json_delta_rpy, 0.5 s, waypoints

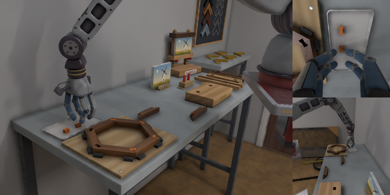R 843 31 861, -4 -8 -100, 90 -43 0, 21, tips 18 -18 147, 18 18 146, -18 18 147, -18 -18 147. Base. Camera 527 835 1252, 11 -93 -35, -99 -13 5

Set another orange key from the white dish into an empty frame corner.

{"arm": {"position": {"x": -0.1, "y": -0.1, "z": -16.3}, "grip": 0.08, "thumb": {"thumb_x": 0.0, "thumb_y": 7.8, "thumb_z": 0.0}, "index": {"index_x": 0.0, "index_y": -5.0, "index_z": 0.0}, "middle": {"middle_x": 0.0, "middle_y": -7.2, "middle_z": 0.0}, "ring": {"ring_x": 0.0, "ring_y": 7.2, "ring_z": 0.0}}}
